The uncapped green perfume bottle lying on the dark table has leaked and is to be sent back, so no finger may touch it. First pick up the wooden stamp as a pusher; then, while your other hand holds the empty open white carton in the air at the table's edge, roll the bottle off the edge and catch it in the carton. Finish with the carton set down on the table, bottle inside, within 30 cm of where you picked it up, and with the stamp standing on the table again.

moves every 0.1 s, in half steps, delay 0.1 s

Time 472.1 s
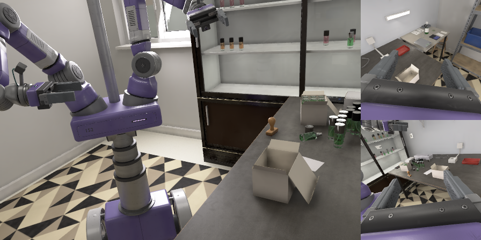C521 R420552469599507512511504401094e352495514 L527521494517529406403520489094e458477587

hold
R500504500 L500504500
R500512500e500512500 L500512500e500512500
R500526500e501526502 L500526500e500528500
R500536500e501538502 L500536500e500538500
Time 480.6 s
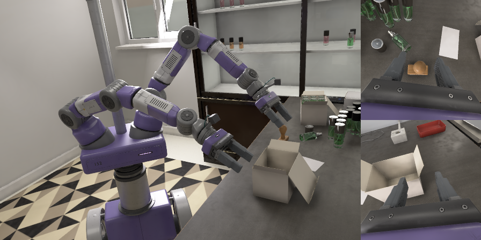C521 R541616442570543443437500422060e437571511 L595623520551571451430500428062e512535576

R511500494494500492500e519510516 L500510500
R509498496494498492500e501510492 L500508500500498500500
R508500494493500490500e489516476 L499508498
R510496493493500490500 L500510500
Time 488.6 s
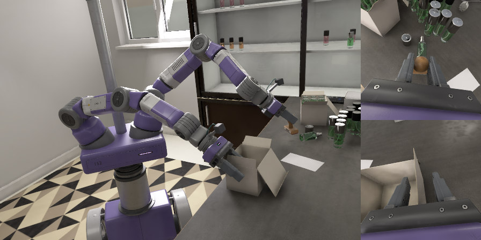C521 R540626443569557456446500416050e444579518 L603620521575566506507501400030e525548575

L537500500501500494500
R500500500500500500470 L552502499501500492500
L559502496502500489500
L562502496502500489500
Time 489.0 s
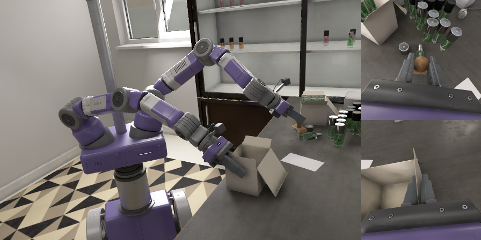C521 R540626443569557456446500416009e444579518 L612620521578562507508501400030e528553575

L562502499502500489500
L559502498502500489500
L552502499501500492500
L540502500501500494500
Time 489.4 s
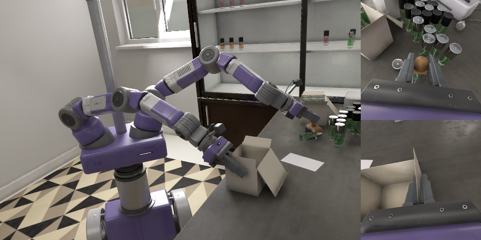C521 R540626443569557456446500416006e444579518 L626621520582556508508502400030e533561571

L527502502
L514502502
L506506501
L500512500
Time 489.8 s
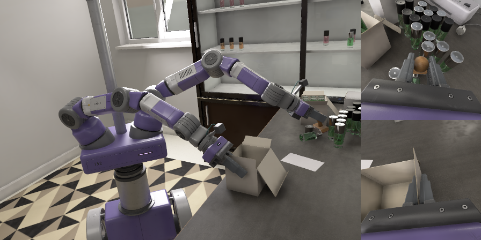C521 R540626443569557456446500416006e444579518 L631621521583555508508502400030e535565569

R497494502 L500512500
R490488507 L499510498
R479480518 L496504498498500501500
R468478531 L493502500498500504500
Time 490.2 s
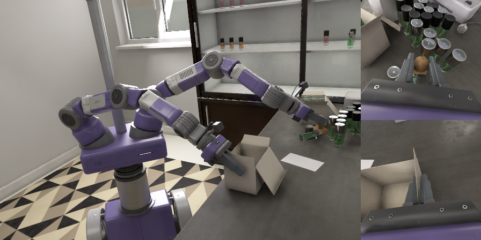C521 R538624444569557456446500416006e444576519 L631624521583555508508502400030e535567569

R457480552 L487500500498498511500
R446486568 L482502499498494517500
R439492578 L474504499496488521500
R437494585 L467504502494482522500
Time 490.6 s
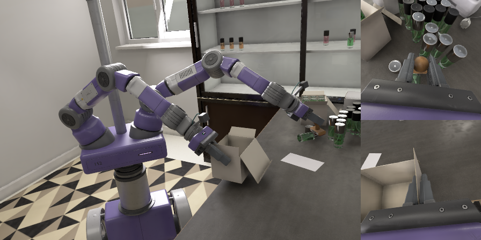C521 R528620457569557456446500416006e435556521 L628625521577563510511501401030e535566569

R438494587501500502500 L458504507495476516500
R439498586 L452500513497470510500
R443510583504500502500 L448500514501466504500e496496488
R449526578505500504500 L444500509501464502500e495496484
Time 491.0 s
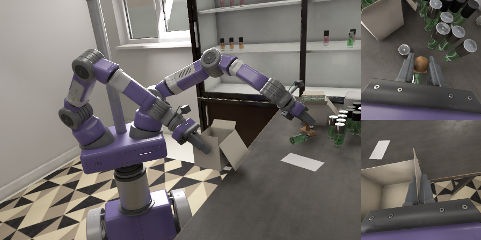C521 R514619476569557456446500416006e417542517 L618625523567571522531500405030e534564567

R463548568504500505500e498494507 L445502506500464500500
R478568554505502506500e520514500 L442500503500464500500
R496584538506502508500e536536488 L444500499500464500500
R511594524506500508500e548552481 L444500495500464500500
